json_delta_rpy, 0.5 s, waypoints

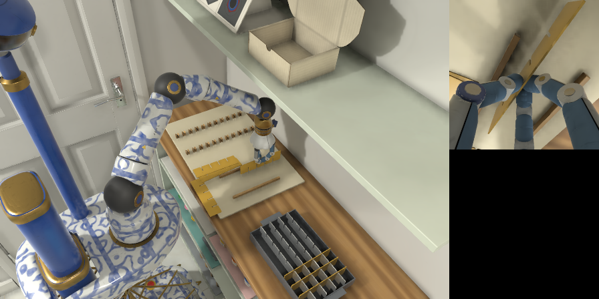R 587 -10 61, 1 0 -100, -17 -99 0, 0, tips 0 -9 146, 5 3 146, -6 3 146. Base. Camera -97 -723 1126, 41 57 -72, 80 -60 -1

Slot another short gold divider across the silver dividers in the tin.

{"arm": {"position": {"x": -11.2, "y": -27.1, "z": 68.6}, "rotation": {"roll": 0.0, "pitch": -0.2, "yaw": 0.6}, "grip": 0.06, "thumb": {"thumb_x": 0.0, "thumb_y": 15.8, "thumb_z": -8.9}, "index": {"index_x": -17.4, "index_y": -10.7, "index_z": -13.4}, "middle": {"middle_x": 19.4, "middle_y": -11.3, "middle_z": -14.0}}, "base": {"forward": 0.0, "left": 0.1, "turn_left": 0.0}}
